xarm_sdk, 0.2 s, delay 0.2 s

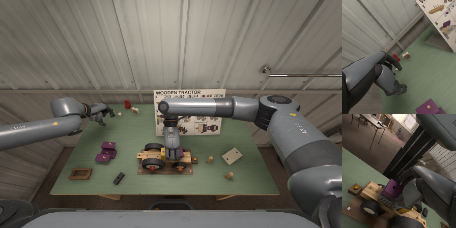R 362 -18 968, -13 -2 -99, -99 0 13, 43, tips 17 16 124, 26 75 125, 6 76 124, -15 76 121. L 520 345 1012, 0 -1 -100, -98 18 0, 28, tips 17 -16 123, 26 -77 125, 6 -44 75, -13 -40 66. Base. Head 0 50. Camera 127 0 1527, 64 0 -77, 0 -100 0
right.set_servo_cartesian([362.5, -18.0, 967.7, 172.4, -1.4, -89.9])
right.set_gripper_position(378)
right.move_thumb(16.7, 16.3, 123.6)
right.move_index(26.1, 75.4, 124.6)
right.move_middle(5.6, 75.5, 124.1)
right.move_ring(-15.1, 75.5, 120.8)
left.set_servo_cartesian([519.9, 345.4, 1012.1, -179.8, -0.3, -100.4])
left.set_gripper_position(247)
left.move_thumb(16.5, -15.9, 123.4)
left.move_index(26.2, -76.7, 125.0)
left.move_middle(5.6, -43.9, 74.8)
left.move_ring(-13.1, -40.2, 66.5)
base.move(0.0, 0.0, 0.0)
head.move(0.1, 50.0)

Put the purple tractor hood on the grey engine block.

right.set_servo_cartesian([362.6, -17.8, 943.7, 172.4, -1.4, -89.9])
right.set_gripper_position(247)
right.move_thumb(19.8, 43.3, 116.6)
right.move_index(25.1, 60.4, 121.6)
right.move_middle(5.6, 68.5, 122.3)
right.move_ring(-15.1, 72.6, 120.2)
left.set_servo_cartesian([520.4, 345.4, 1012.1, -179.8, -0.3, -100.4])
left.set_gripper_position(254)
left.move_thumb(16.6, -16.2, 123.4)
left.move_index(26.0, -77.3, 125.0)
left.move_middle(5.6, -44.2, 75.0)
left.move_ring(-13.2, -40.2, 66.6)
head.move(0.1, 50.1)
